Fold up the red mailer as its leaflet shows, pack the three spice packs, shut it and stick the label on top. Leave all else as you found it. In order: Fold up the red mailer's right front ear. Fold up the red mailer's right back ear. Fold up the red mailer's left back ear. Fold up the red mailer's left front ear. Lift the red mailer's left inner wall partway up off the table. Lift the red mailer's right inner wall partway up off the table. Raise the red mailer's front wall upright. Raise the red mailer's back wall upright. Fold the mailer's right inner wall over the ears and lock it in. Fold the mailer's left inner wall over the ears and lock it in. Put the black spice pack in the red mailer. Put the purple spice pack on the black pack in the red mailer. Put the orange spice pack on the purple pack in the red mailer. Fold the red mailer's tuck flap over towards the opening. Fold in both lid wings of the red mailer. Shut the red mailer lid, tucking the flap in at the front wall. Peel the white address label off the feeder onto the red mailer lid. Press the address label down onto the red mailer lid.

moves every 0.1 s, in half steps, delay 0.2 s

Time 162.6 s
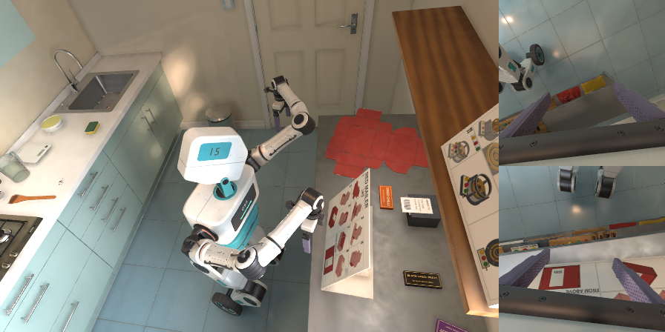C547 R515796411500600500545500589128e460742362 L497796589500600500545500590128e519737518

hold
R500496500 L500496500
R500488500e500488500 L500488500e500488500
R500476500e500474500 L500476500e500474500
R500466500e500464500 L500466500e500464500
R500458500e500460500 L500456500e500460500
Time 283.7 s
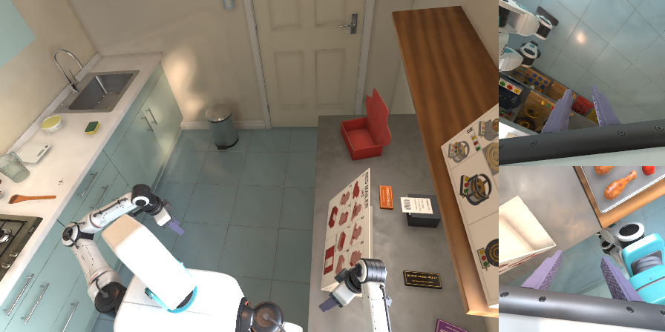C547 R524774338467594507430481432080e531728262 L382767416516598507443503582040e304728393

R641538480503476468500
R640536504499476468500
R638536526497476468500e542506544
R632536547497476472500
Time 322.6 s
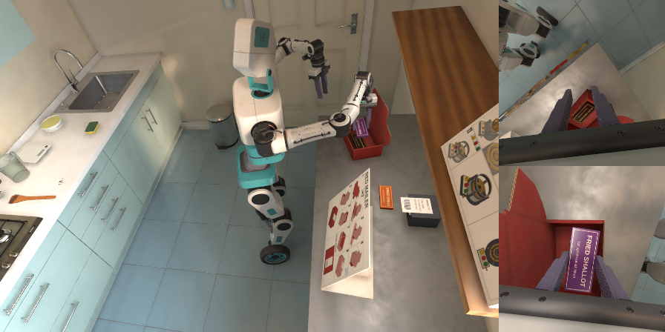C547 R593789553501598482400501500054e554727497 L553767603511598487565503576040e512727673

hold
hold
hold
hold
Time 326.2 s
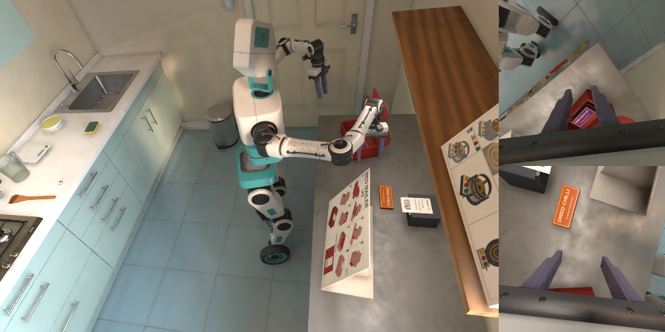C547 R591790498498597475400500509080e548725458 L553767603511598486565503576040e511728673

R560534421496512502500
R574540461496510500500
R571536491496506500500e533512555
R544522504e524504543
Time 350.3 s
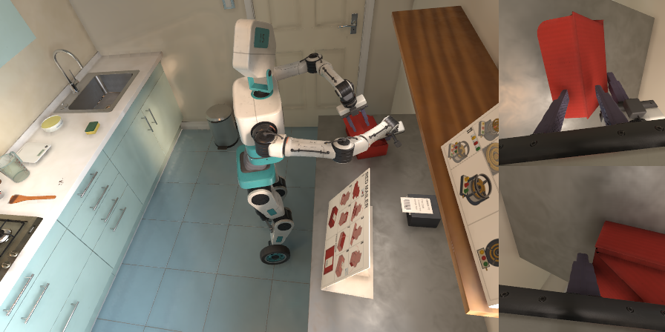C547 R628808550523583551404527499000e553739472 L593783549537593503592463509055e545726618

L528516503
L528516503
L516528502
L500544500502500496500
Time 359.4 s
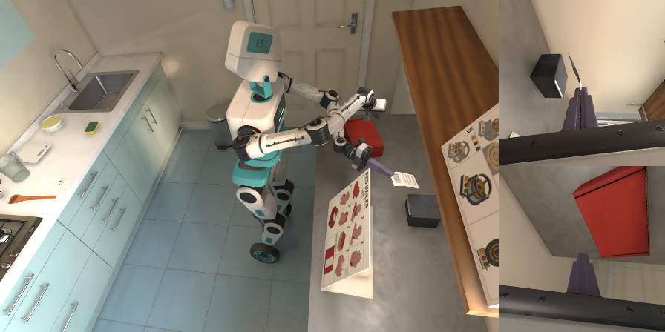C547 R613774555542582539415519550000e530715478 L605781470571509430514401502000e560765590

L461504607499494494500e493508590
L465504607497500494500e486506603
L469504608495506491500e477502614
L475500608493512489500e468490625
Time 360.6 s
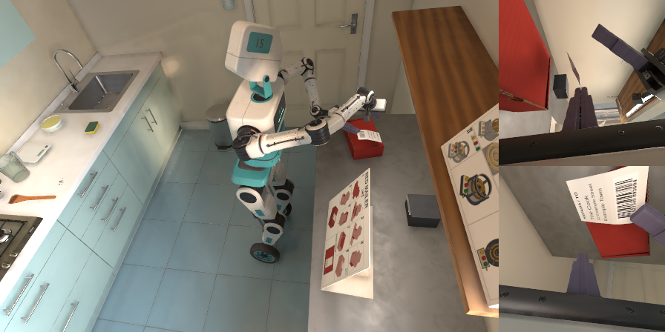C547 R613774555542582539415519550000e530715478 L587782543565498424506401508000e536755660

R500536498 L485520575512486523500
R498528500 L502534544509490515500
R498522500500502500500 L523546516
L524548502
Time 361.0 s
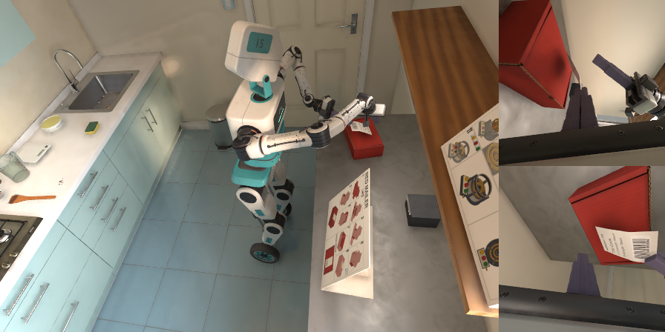C547 R613781555542582539415519550000e531719477 L583786562571516432523403502000e521741673

R502504500 L516538502
R500500500 L506520501
L502506500
hold
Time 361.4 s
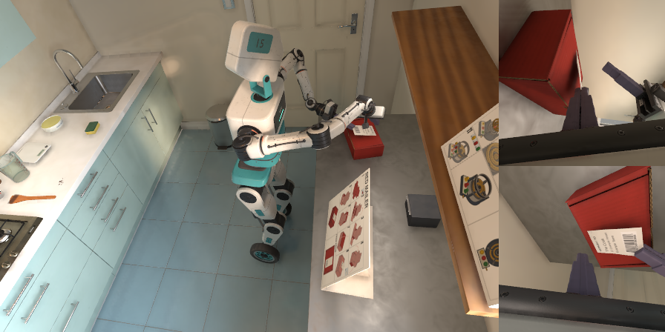C547 R613784555542582538416520550000e531720477 L587796563572517432524403501000e523745671

hold
R501500492 L494480497
R502500484 L491464493
R502498482 L492468481
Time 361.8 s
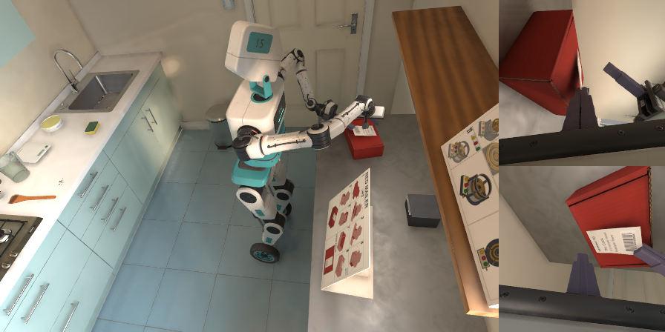C547 R613784555542582538416519550000e531720477 L587796563572517432524403501000e524745671

R502500484 L496484476500498500500
R503502486e497494492 L500504480
R503500490 L505520488e521512486
L508528497
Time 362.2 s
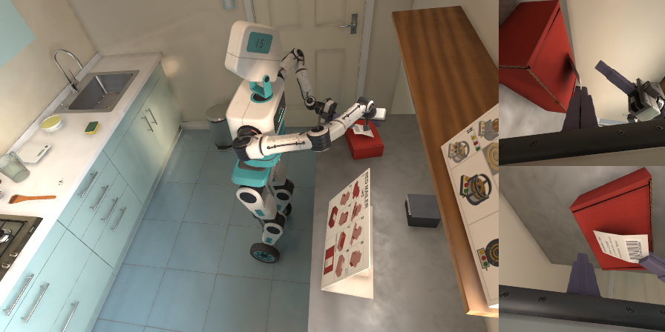C547 R614784551542582539416519550000e530721474 L586790559572517433524403501000e524745671

R500500498 L508526499
L504520500
hold
hold
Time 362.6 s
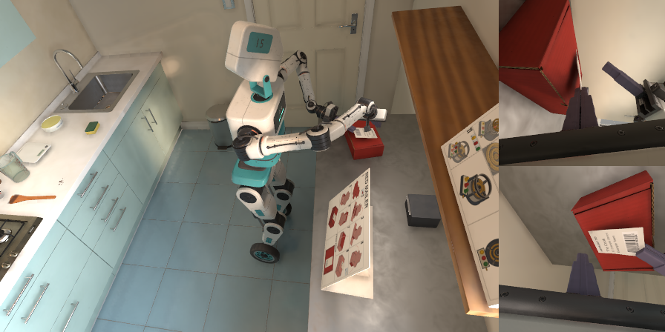C547 R614784550542582538416520550000e530720474 L588796558572517433524403501000e528748668

hold
hold
R492542519
R487580535
R491574527 L500500502
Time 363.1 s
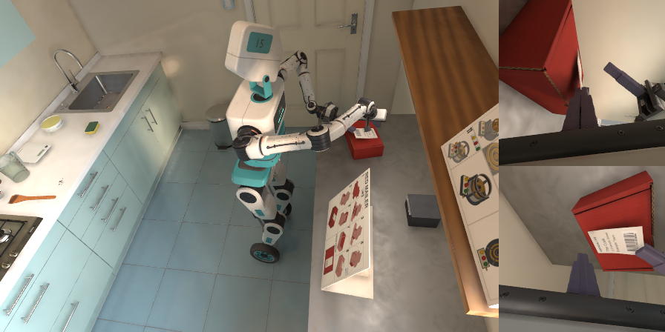C547 R614784550542582538416520551000e530720474 L588796558572517433524403501000e528748668

R497546508
R498530498
R500520498 L500500498500500500514
R502512498e502502504
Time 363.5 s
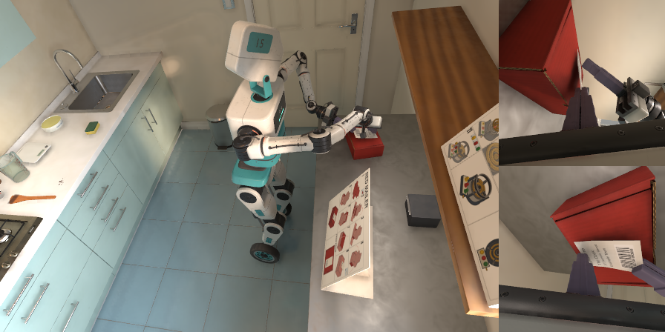C547 R612799555542582538416519550000e532727477 L587796559572517433524403501000e528748668

Re501496506
L498500500
hold
hold
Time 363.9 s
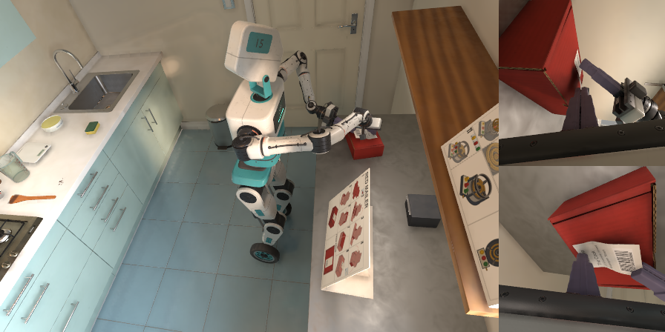C547 R612800555542582539416519550000e532727477 L587796558573517433524403501008e528748668

L500500504
L484496517
R500506498 L468492535500500500505
R494490499 L462478565
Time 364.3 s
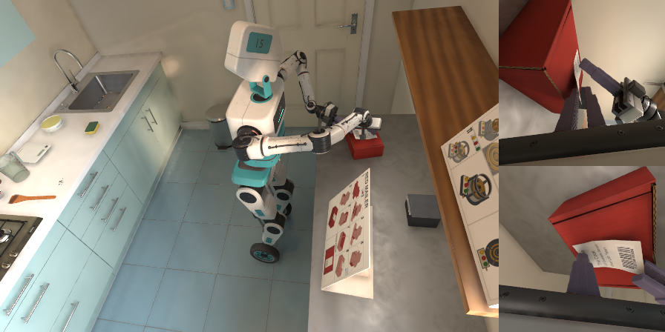C547 R612800555542582539416519550000e532727477 L587796559572517433524403501014e527748668

R482474498 L463464587500500500507
R462476498 L471454596
R450496499 L481450597500500500509
R464520498 L489450595
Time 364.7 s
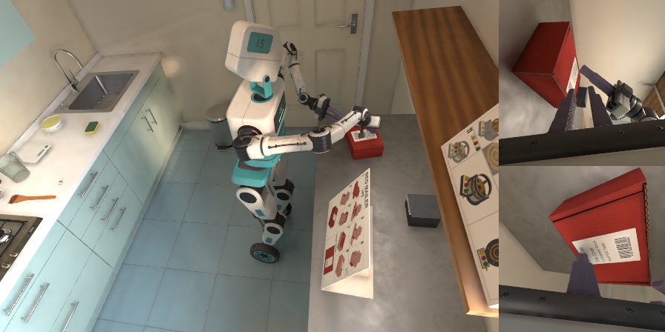C547 R609797555542582539416520550000e531725476 L578790575573517433524403501026e513736676

R486532499 L493452594498500500505
R496522500 L496462578
R498506500 L499472554
R492490499 L499486526e480480494
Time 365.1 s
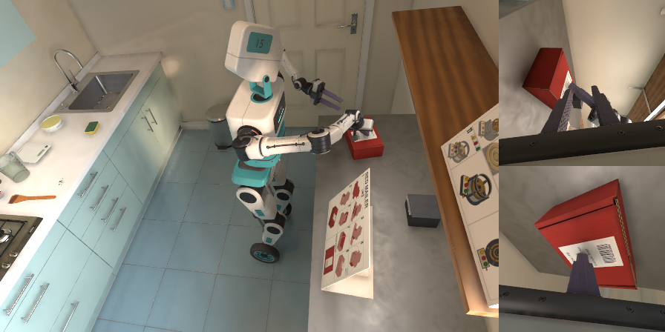C547 R603800554542582539416520551000e530722472 L576779596573517434524403501040e491715678

R480476500 L499494506500500500500e488498499
R462478500 L500498500
R450496497e489466485
R464518498
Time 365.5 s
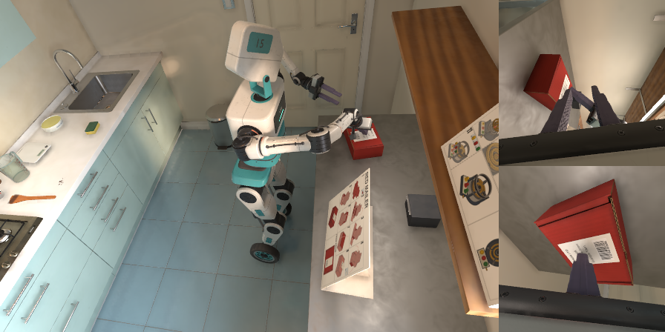C547 R599797554542582539416520550000e530720470 L575776601573517433524403501040e486708676

R486530501
R496524502
hold
hold
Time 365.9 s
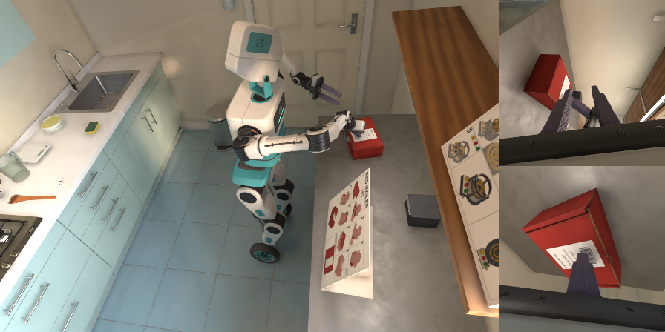C547 R593800554542582539416520550000e528717469 L575776601573517433524403501040e486708676

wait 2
R496470500
R490434495500500502520
R483416472500500500500e473448463
R471422447500500500540e463448444
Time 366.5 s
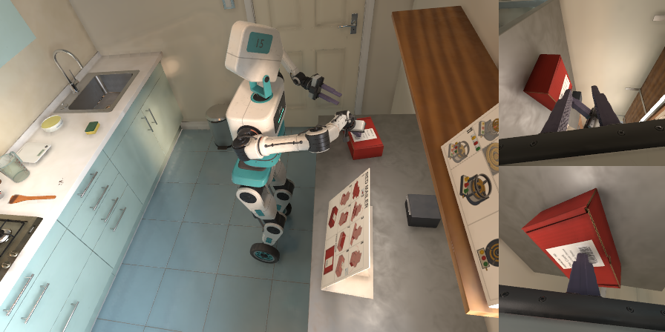C547 R593798554542582539416519550000e528716468 L575776601573517433524403501040e486709676

R468426437e456458433
R470430439500498500540e456466437
R475444449500498502531
R481460464500500502500
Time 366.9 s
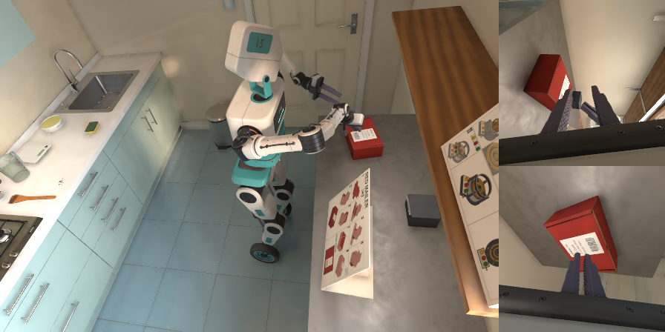C547 R587780544543582539416520551019e521705457 L575776601573517433524403501040e486709676

R492480481
R498494496
hold
hold
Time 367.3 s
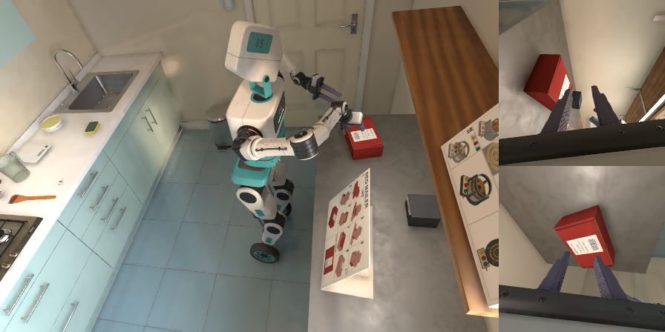C547 R583771536542582539416519550050e514701448 L575776601573517433524403501040e486709676

hold
hold
hold
hold
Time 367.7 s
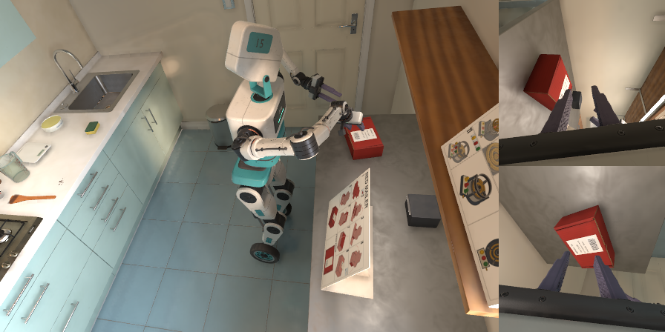C547 R583771536542582539416519550050e514701448 L575776601573517433524403501040e486709676

hold
hold
hold
hold
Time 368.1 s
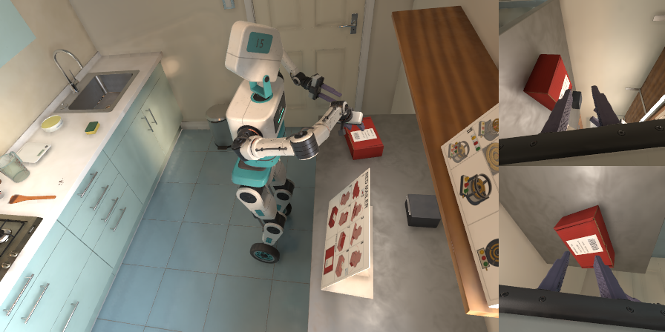C547 R583771536542582539416519550050e514701448 L575776601573517433524403501040e486709676

done
